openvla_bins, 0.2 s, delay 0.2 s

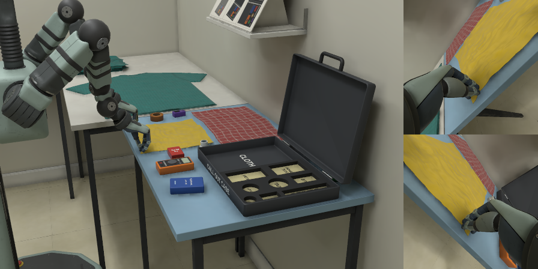R -210 46 1717, 9 92 39, 95 -20 26, 0, tips 12 34 106, 18 42 105, 3 39 106, -10 38 102. L -275 -28 1909, 9 92 38, -95 20 -26, 0, tips 12 -34 106, 18 -41 105, 3 -39 106, -10 -38 103. Base. Camera 1484, -2 -93 -37

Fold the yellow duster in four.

128 128 128 128 128 128 0 129 134 122 128 123 125 129 126 126 128 128 128 128 128 128 128 128 128 0 130 120 120 127 133 123 128 130 126 128 128 128 128 128 128
